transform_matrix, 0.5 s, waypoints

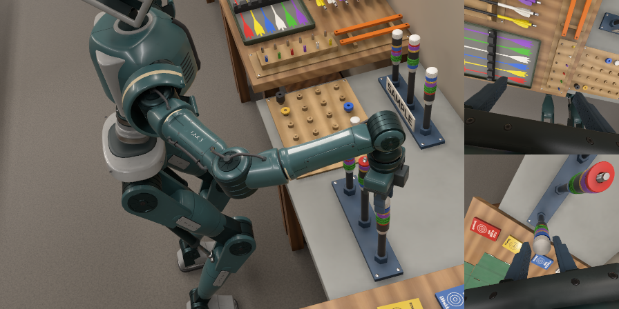R 464 -569 1018, 1 0 -100, 67 74 1, 37. L 507 303 1176, 0 0 -100, 0 -100 0, 110. Base. Camera 139 -1327 2049, 3 70 -72, 97 -20 -16
right matrix: -0.742 0.671 0.009 0.464 0.671 0.742 0.004 -0.569 -0.004 0.009 -1.000 1.018; gripper: 0.037
left matrix: 1.000 0.001 0.000 0.507 0.001 -1.000 0.000 0.303 0.000 0.000 -1.000 1.176; gripper: 0.110
base: 0.000 0.000 0.000

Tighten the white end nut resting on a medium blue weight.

right matrix: -0.551 0.835 0.010 0.464 0.835 0.551 0.002 -0.569 -0.004 0.010 -1.000 1.017; gripper: 0.015
left matrix: 1.000 0.001 0.001 0.508 0.001 -1.000 0.001 0.302 0.001 -0.001 -1.000 1.176
